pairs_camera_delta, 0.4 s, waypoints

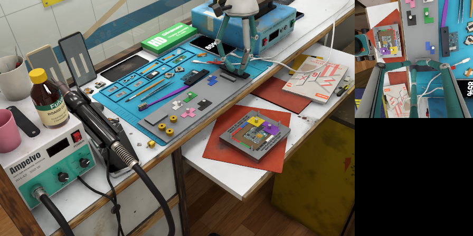R 165 -134 915, 6 85 52, -15 -51 85, 19, tips 0 -16 199, 14 8 199, -14 8 199. Base. Camera 1339, -8 -75 -65

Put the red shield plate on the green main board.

position x=-54 y=-66 z=+95 rotation rx=-5.8 ry=+2.5 rz=+3.1 grip=-1 thumb thumb_x=+0 thumb_y=+0 thumb_z=+0 index index_x=+0 index_y=-1 index_z=+0 middle middle_x=+0 middle_y=+0 middle_z=+0 | base forward=+0 left=+0 turn_left=+0.0
